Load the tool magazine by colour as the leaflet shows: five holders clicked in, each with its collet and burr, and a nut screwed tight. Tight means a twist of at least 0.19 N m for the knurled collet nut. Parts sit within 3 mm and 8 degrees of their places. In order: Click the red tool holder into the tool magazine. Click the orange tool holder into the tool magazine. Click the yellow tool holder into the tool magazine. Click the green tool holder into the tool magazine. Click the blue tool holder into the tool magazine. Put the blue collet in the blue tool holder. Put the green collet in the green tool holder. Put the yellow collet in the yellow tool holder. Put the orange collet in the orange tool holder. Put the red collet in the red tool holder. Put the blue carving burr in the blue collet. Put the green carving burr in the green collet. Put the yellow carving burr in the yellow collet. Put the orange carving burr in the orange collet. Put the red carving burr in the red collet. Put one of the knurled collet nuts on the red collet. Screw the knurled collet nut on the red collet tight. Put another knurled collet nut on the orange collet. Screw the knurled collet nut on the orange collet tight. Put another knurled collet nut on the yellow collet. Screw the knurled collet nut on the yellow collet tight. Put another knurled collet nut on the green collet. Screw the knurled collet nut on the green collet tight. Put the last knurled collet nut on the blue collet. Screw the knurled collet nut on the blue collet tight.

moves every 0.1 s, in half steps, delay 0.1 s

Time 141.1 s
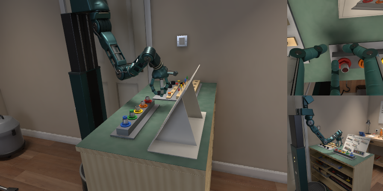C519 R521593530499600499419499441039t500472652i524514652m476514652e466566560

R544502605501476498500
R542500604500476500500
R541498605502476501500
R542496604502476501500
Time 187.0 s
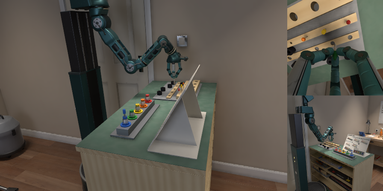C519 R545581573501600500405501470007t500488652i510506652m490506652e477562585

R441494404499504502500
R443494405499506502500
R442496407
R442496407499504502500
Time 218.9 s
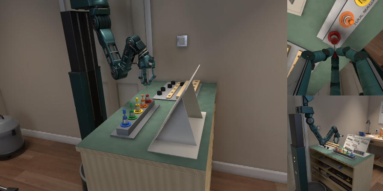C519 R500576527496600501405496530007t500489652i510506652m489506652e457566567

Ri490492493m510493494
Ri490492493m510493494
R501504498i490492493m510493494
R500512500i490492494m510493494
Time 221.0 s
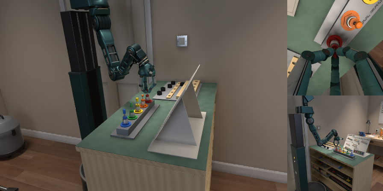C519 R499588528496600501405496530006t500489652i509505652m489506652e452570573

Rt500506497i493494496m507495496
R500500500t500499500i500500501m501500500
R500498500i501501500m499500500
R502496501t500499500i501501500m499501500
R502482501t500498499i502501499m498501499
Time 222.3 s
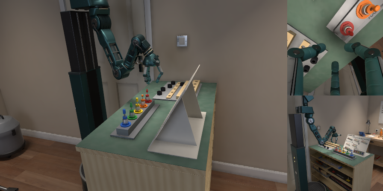C519 R509577542497600500401497515049t500467653i528516653m472516652e460568573

R563516592502474496500
R561520591502474496500
R561522591500474496500
R563524592500474496500
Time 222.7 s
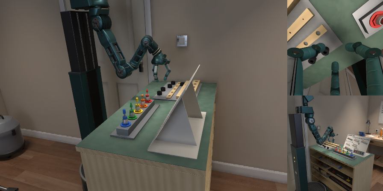C519 R522580561498600500400498496051t500466653i529517653m471517652e463568581

R563522592501474498500
R564522590501474498500
R564520590501474498500
R562520589503474499500
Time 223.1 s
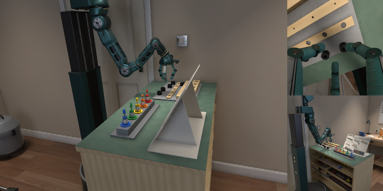C519 R536585581499600499403499477051t500466653i529517653m471517652e468567589

R561520591503474499500
R563520592501474498500
R564520590501474498500
R564520590501474498500
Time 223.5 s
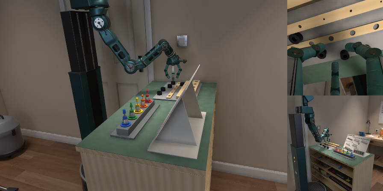C519 R549589600499600500409499458051t500466653i529517653m471517652e476564595

R563518587501474498500
R556516577501476498500
R544514562501482498500
R530508540502488496500
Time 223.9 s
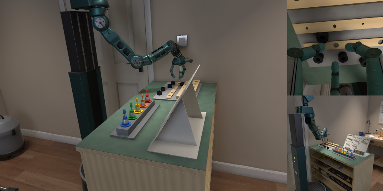C519 R562594618499600499418499442051t500466653i529517653m471517652e486557602

R515502516
hold
R499500497
hold
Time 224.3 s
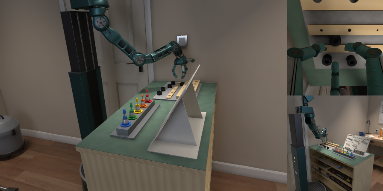C519 R566595624500600500422500438051t500466653i529517653m471517652e489554604

hold
R500502500e500494500
Re498486499
Re496482498
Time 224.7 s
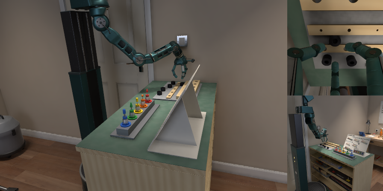C519 R566595624500600500422500438051t500466653i529517653m471517652e488554604

Re496478498
Re496472498
Re496466498
R500502500e496464498
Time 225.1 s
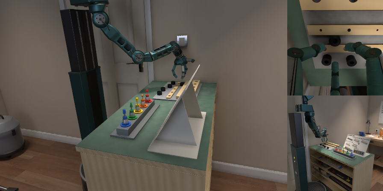C519 R566595624500600500422500438051t500466653i529517653m471517652e487549604

R500502500500500500500e496462498
Re498462499
Re498462499
Re498464499
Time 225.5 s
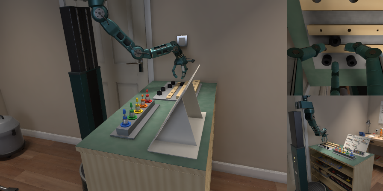C519 R566595624500600500422500438051t500466653i529517653m471517652e487541604

R500498500e500466500
Re500470500
Re500474500
hold
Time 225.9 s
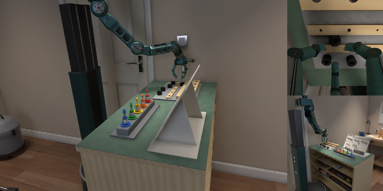C519 R566595624500600500422500438051t500466653i529517653m471517652e487533604

R500498500e500488500
hold
hold
hold
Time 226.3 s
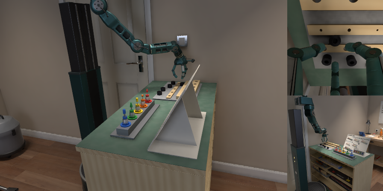C519 R566595624500600500422500438051t500466653i529517653m471517652e487530604

hold
R500518500
R500536500
R500544500
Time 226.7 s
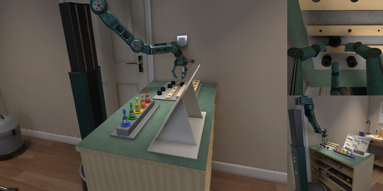C519 R566597624500600500422500438051t500466653i529517653m471517652e487530604

R500540500
R500534500
R500528500
R500518500
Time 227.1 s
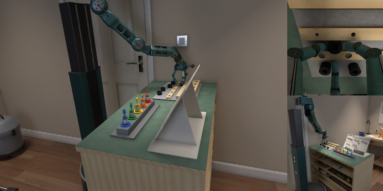C519 R566606624500600500422500438051t500466653i529517653m471517652e489528604

R500510500
R500504500
R500502500
hold
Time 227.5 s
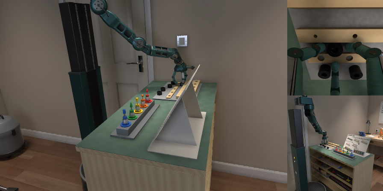C519 R566608624500600500422500438051t500466653i529517653m471517652e490527605

hold
Rt500504500i491495500m507496502
hold
Rm508495502
Ri495497499m509495500
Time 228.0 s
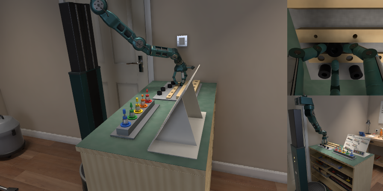C519 R566608624500600500422500438040t500470653i523513653m476514654e490527605

Rt500502500i494497499m509495500
Rt500503499i493496498m510494499
Rt500505499i493496498m511494498
Rt500506498i493496497m513492495
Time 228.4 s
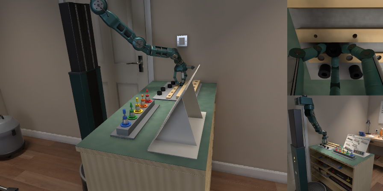C519 R566608624500600500422500438030t500469653i520512653m486508654e490527605

Rt500507498m507496496
Rt500508498m504498496
hold
hold
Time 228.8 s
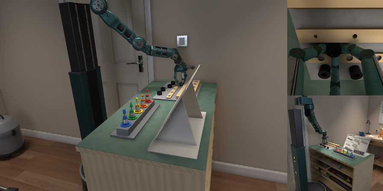C519 R566608624500600500422500438027t500470653i520512653m489506653e490527605

R500496500
R500490500
R500482500
R500474500
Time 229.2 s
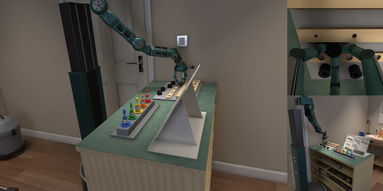C519 R566606624500600500422500438027t500470653i520512653m489506652e490528605

R500470500
R500470500
R500480500
hold
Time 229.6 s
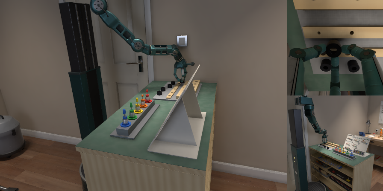C519 R566601624500600500422500438027t500470653i520512653m489506652e488530604

R500498500
hold
R497496496
R488484483
R478468467500502500500
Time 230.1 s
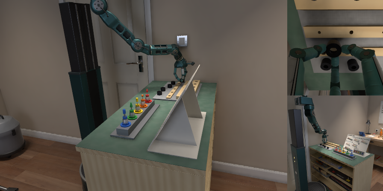C519 R566600624500600500422500438027t500470653i520512653m489506652e487530604

R464454450
R455446437502504501500
R447448429501504503500
R445454423499504502500
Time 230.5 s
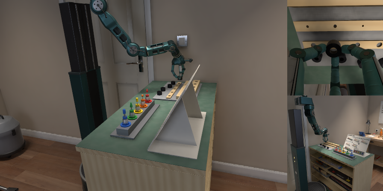C519 R559591614501600500421501439027t500470653i520512653m489506652e479537599

R443464420499504502500
R442472417499504502500
R440480416499504502500
R439486414499504502500
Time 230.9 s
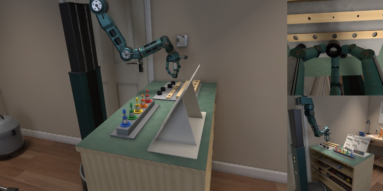C519 R547583598501600500419501442027t500470653i520512653m489506652e469542593

R437490413499504502500
R439492414499504502500
R439490414499504502500
R439488414499504502500
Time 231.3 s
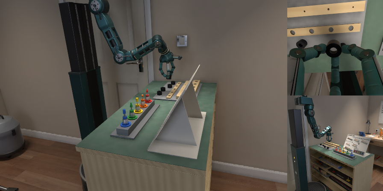C519 R534580580500600500417500444027t500470653i520512653m489506652e460546588

R441486415500504500500
R441484415
R441482415499504502500
R441482415
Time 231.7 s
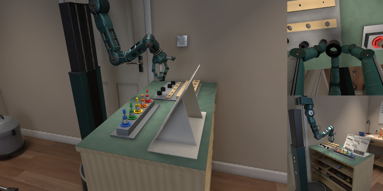C519 R521578561501600500416501446027t500470653i520512653m489506652e454547583

R441486415499504502500
R441488415499504502500
R440494416499504502500
R444502421499504502500
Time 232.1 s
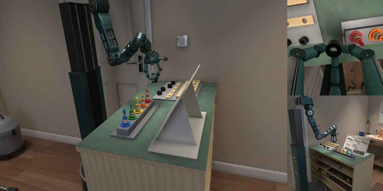C519 R508574543500600500414500449027t500470653i520512653m489506652e451546577

R454506434
R465508453500502500500
R481506475
hold
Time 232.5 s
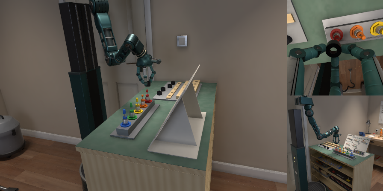C519 R497576529500600500413501451027t500470653i520512653m489506652e449545571

hold
hold
hold
R498508499498500495500
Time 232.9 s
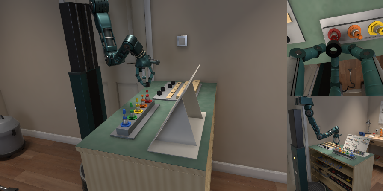C519 R497576528500600500413500451027t500470653i520512653m489506652e449545570

R497518501494500489500
R496526503495500491500
R499532502496500494500
R500538500
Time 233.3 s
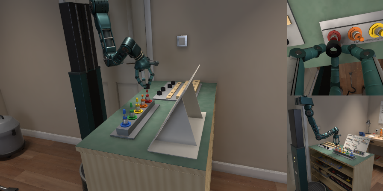C519 R497579528505600498413503451027t500470653i520512653m489506652e446546574

R500542500
R500538500
R500532500
R500524500
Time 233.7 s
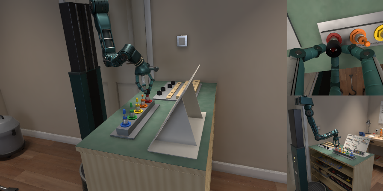C519 R497588528507600497413504451027t500470653i520512653m489506652e444547576

R499518502
R499514502
R500510500
R500506500
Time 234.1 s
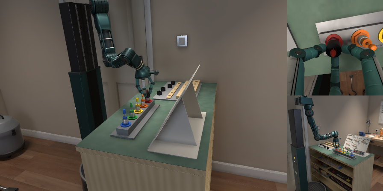C519 R497592528507600497413504451027t500470653i520512653m489506652e444547577

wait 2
Rt500501500i500500499m499500501
Rt500501500i499500500m500500501
Rt500499500i501500500m499500500
Rt500499499i501501500m499501499
Rt500498500i502501500m498501499
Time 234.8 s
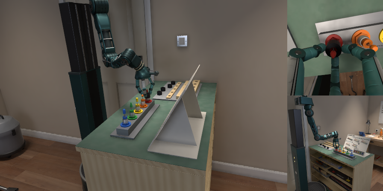C519 R497593528507600497413504451030t500468653i521512653m488507653e444548577

Rt500497500i502501500m497502500
Rt500492500i507504500m489507501
Rt500492500i509505500m482510501
Rt500496499
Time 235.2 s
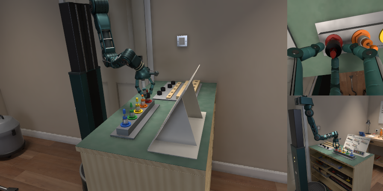C519 R497593528507600497413504451043t500463653i526515653m481511652e444548577

Rt500501500
Rt500503500
Rt500503500
hold
hold
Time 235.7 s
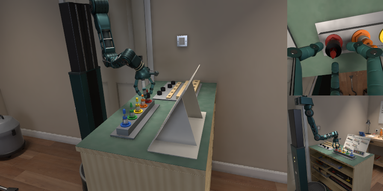C519 R497593528507600497413504451056t500463653i532518653m469518653e444548577

hold
R500498500
R503498499502496501500
R503500499501490503500
R505500498501482503500
R505500498500478504500
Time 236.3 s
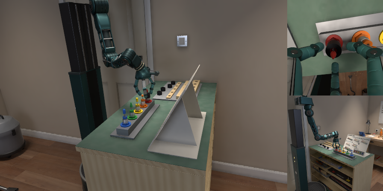C519 R497593528506600497415504448056t500463653i532518653m469518653e445547576

R507502499500476504500
R507502499500474504500
R507500499502472505500
R507500499502472505500
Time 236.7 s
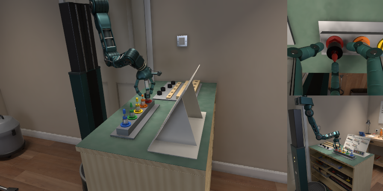C519 R498593528503600498425502434056t500463653i532518653m469518653e448546572

R505502498500476504500
R505502498501478503500
R504500500501484503500
hold
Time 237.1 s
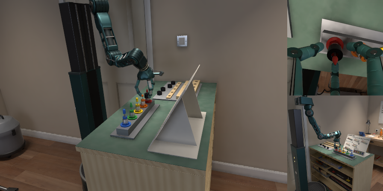C519 R499593528501600499439500421056t500463653i532518653m469518653e451543568

hold
R500500500500500500500
hold
Rt500506500i494497500m506497500
R500498500t500512500i489494500m511494500
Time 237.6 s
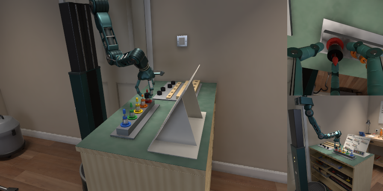C519 R500593528500600500441500419056t500464653i531518653m469518653e452543568

Rt500513500i489493500m511493500
Rt500503499i495497498m505497498
Rt500512495i484491492m516491492
Rt500520490i475486485m526485485
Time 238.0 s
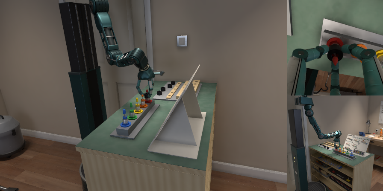C519 R500593528500600500441500419033t500475652i521512652m479512652e452543568

hold
hold
Rt500518492i477487487m524486486
hold
hold
R500500500
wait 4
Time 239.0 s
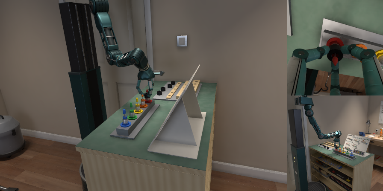C519 R500593528500600500441500419028t500478651i519511651m481511651e452543568

R500502500
hold
R500504500
Ri476487487
R500506500500524500500t500520490i475486485m526485484
R500506500500568500500t500522489i472484482m529484481
R500506500500602500500t500525487i469483479m532482478
R500506500500614500500t500526486i468482478m533481477
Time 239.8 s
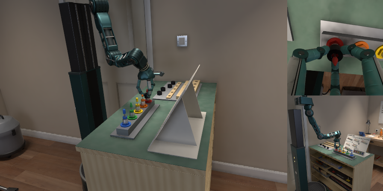C519 R500593528500600500425499434028t500478651i519511651m481511651e450544570

R500506500500616500500i468482478
R500506500500616500500i468482478
R500506500500612500500
R500506500498604499500
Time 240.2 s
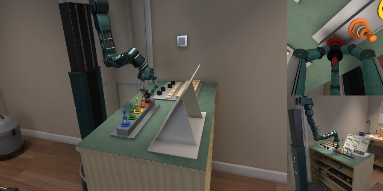C519 R499593528499600501401499510027t500478651i519511651m481511651e444548581

R502504501498578499500
R502504501498540499500
hold
hold
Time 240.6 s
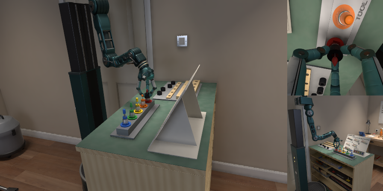C519 R499593528500600500420500561027t500478651i519511651m481511651e442549586

hold
Rt500513494i482490491m518490491
R502502501t500501500i499500500m501500500
R502500501t500499500i501500500m499500500
R500498500502494501500t500499500i501500500m499501500
R500498500502454501500t500498499i501500499m499501499
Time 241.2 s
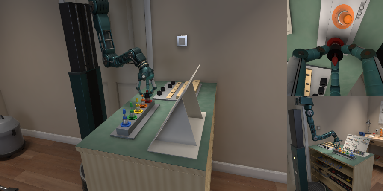C519 R500593528500600500421500561031t500476652i521512652m479512652e442549586

R500498500500412500500i501501500m498501500
R500498500500390500500t500498500
R501498498500386500500t500499500
R502500496501384498500t500501500
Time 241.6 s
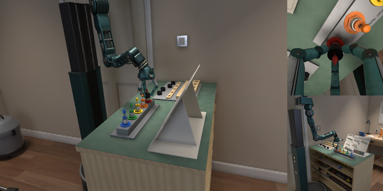C519 R499593528499600500401499513035t500474651i522513652m477513652e443549582

R501500498501386498500t500501500
R501500498500394500500t500499501i501501500m499501500
R500500500502408501500t500498501i502501500m498501500
R500498500502442501500t500497501
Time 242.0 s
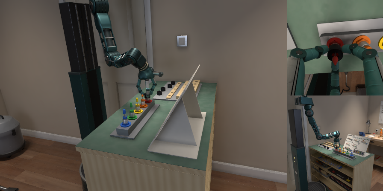C519 R500593528500600499423499437036t500474651i522513652m477513652e449545571

Ri502501501
hold
hold
R500502500500500500500t500505500i496498500m503498501
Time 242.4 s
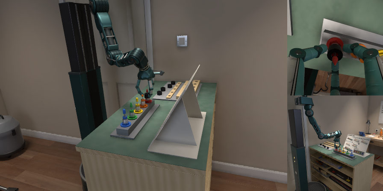C519 R500593528500600500441500419040t500471652i525514652m475514652e452543568

hold
R500502500t500505500i495497500m504498500
R500502500t500501500i498499500
Rt500507497i491495496m509495496
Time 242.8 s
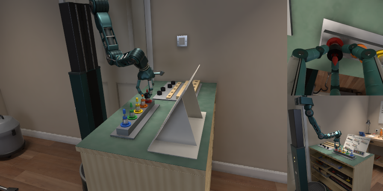C519 R500593528500600500442500419032t500476653i521512653m478513653e452543568

R500502500500508500500t500516493i480489489m520488489
R500502500500546500500t500522489i473484483m527484483
R500500500500588500500i474485484
R500500500500610500500i475486484
